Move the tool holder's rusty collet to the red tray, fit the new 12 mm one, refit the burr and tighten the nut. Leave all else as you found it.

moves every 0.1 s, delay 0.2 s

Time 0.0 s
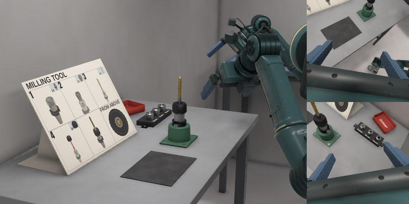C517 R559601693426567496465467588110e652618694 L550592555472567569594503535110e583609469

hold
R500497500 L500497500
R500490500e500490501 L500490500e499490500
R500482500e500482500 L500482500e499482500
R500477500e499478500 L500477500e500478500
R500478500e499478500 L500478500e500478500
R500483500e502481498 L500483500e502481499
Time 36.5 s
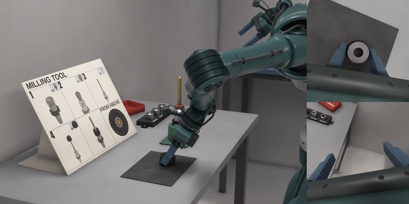C517 R595589757430567523499467594110e681606724 L513656599451586513526500597049e534571527

L500500500
hold
hold
L500498500
L500490500
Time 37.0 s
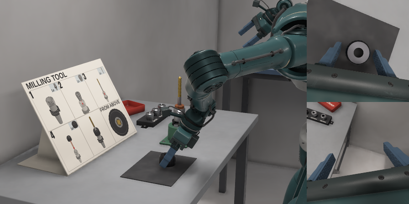C517 R595589757430567523499467594110e681606724 L513657599451586513527500596072e534571527

L501480502500500500468
L504469507501503501500e501483497
L508462515501506503500
L516463529502512506500
L523467542503518508500
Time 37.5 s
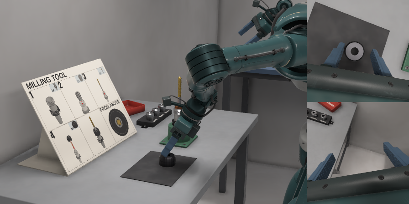C517 R595590757430567523499467594110e681606724 L514647601450585516529500596055e534567526

L526469549505521509500e487493526
L527469551506522510500e486491528
L528470550506522509500e488493531
L527472549506520508500e488492531
L517477546506516506500e491492532
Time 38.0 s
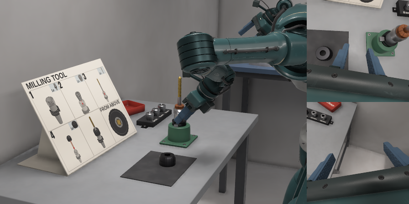C517 R595590757430567523499467594110e681607725 L527629624447575539560500580040e529562536

L506486540504510503500
L497493530502505501500
L494498520
L495500509
L498500503
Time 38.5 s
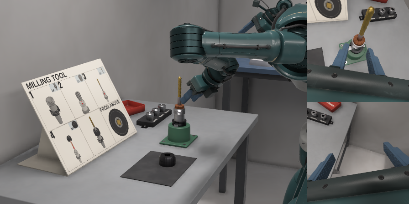C517 R595589757430567523499467594110e681607725 L532621644452568555575500566040e524559551

hold
hold
L496500504
L491500509
L486501516e499498512
L482501519e498496512
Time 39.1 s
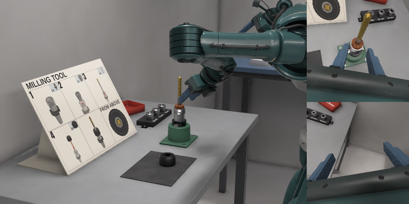C517 R595589757430567523499467594110e681607725 L530621646452568555575500566040e524559553

L484500517e499498512
L489500512501500500460e499498507
L495501506e500500505
Le500500501
hold
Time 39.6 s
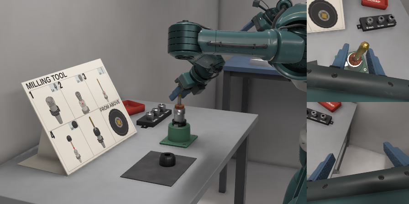C517 R595589757430567523499467594110e681606725 L523621655452568555575500566038e523558559

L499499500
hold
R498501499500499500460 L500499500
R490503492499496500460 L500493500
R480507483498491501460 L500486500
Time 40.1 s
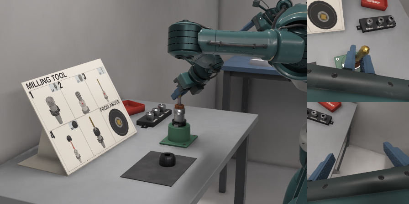C517 R595589757430567523499467594110e681607725 L523621655452568555575499566012e523558559

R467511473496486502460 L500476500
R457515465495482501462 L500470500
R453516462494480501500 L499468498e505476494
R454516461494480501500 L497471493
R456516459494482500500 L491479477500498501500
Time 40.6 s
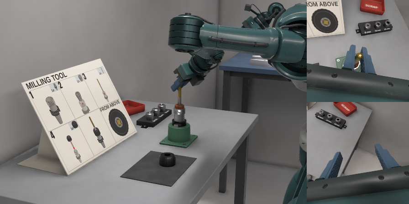C517 R581594747426567506481471594070e678604728 L523612655452568555575500566013e524552557

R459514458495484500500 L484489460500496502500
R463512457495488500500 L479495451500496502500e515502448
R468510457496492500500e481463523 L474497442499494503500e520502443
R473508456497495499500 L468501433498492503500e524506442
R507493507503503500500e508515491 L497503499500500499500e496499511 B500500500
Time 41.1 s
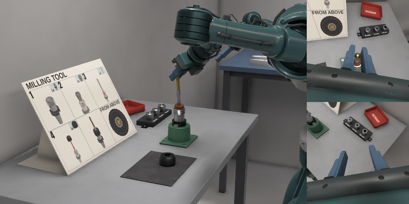C517 R560603727429566476454481587050e669592741 L521602648453566558576497565014e528548543

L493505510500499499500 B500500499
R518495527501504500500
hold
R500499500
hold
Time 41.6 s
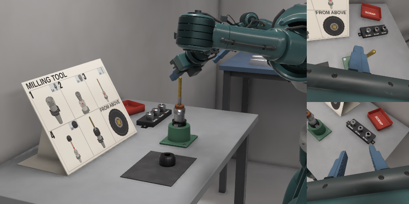C517 R559603725429566476454481587050e669592741 L521601645454565561577494564000e529549540

L502502497499500501500
L508504495497499501500e501495502
L511511490496498501540e499498503
L514519490495498501500
L515528497496499501500
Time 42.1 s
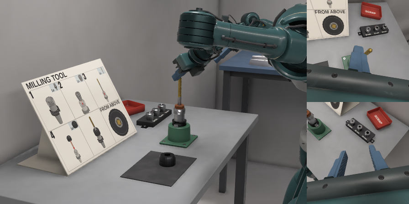C517 R560603725429566476454481587050e669592741 L522602644453565559576496565000e529548541

L514534507
L512533511499500500500e491521526
L509526510e493516521
L506516506e496508513
L503508503e498504505
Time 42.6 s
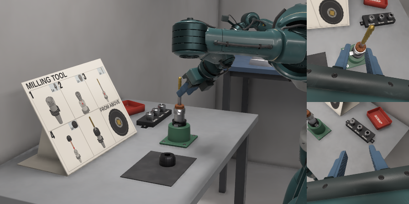C517 R559603725429566476454481587050e669592741 L529616644451568555575501566038e525556549

Le499501500
L500500500499500499500
hold
L500500500500500500500
L498500503
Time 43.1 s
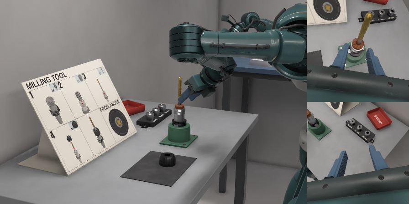C517 R559602725429566477454481587050e669591741 L531621646451568554575501566040e524558553

L494500507
L489500512
L484501518
L484501518
L487500515
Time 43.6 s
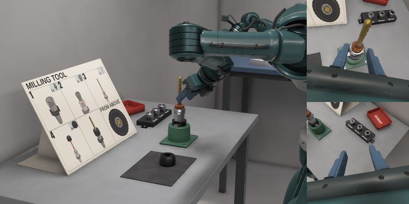C517 R559602725429566476454481587050e669591741 L528621649451568554575501566040e524559555

L492500509
hold
hold
L500499500500500500460
hold
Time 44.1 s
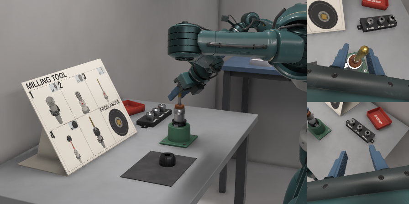C517 R559602725429566476454481587050e669591741 L523621655451568554575501566040e523559559

hold
hold
hold
hold
hold
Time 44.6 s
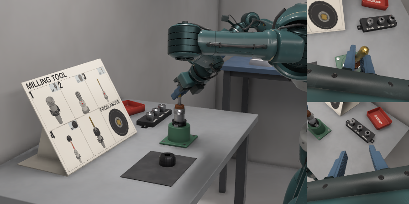C517 R559602725429566476454481587050e669591741 L523621655451568554575501566012e523559559

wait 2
L499495500e501495501
L499489500e501489499
L500481500e502485499
L500475500e502483496
L500474500e503482497
L500475500
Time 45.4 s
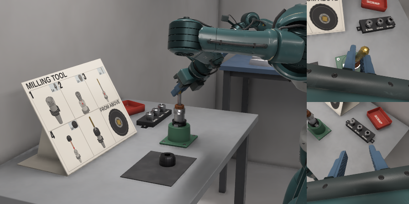C517 R559602725429566476454481587050e669592741 L523617655452569554575500566011e524555558

L500479500
L500485500
L500491500
L500497500
hold
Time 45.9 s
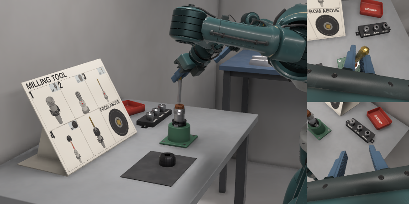C517 R559602725429566476454481587050e669592741 L523605655451569554575501566011e525548557

hold
hold
hold
L499500500
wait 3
R495503488 L497499491501499500500
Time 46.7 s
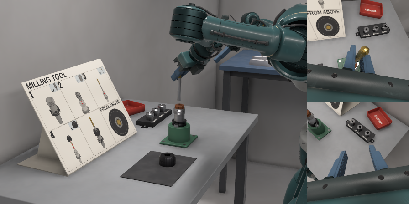C517 R559602725429566476454481587050e669592741 L522605655451569554575501566011e525547556

R489506475499501500500 L493499481501498500500
R485508465498502499500e486483511 L489498471501498500500e507500468
R484509460497502499500e478494510 L487498466501498501500e509499462
R482510456496502499500e467518503 L485497462501497501500e514502456
R479511449495503499500e454541494 L483497456501497501500e520506450
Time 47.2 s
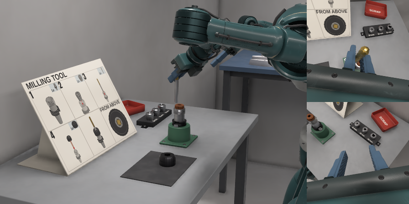C517 R555605714429567476455483588050e666587744 L519604646450568554573500568011e527548548

R476512444496503499500e445551486 L481497452501497501500e525507446
R476512442496502500500e443549478 L481497451501496501500e530509448
R477513443496502499500 L484497457501497501500e530509455
R477513444496503499500 L488497468501498501500
R476512444496503499500 L492499480
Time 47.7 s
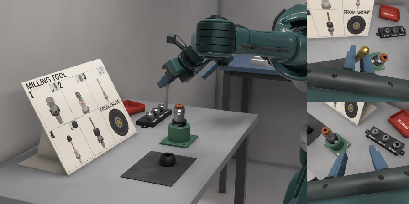C517 R543611686429565474459491591050e641606739 L509602622445565552569500572011e538551522

R476513444495502499500 L496500491500499500500
R479512449496502499500
R484509460497502499500
R490505474498501500500
R496503489
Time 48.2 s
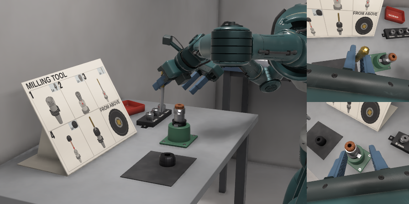C517 R532617657429565473463499593050e616622720 L507602615444564552568500573011e546554513

R499501498
hold
hold
R494505496
R488511493
R486516492
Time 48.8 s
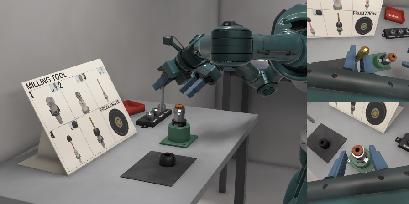C517 R530618652429565472464500593050e612624714 L507602615444564552568500573011e546554513

R489519493
R494517496
R498512499500501500472
hold
hold
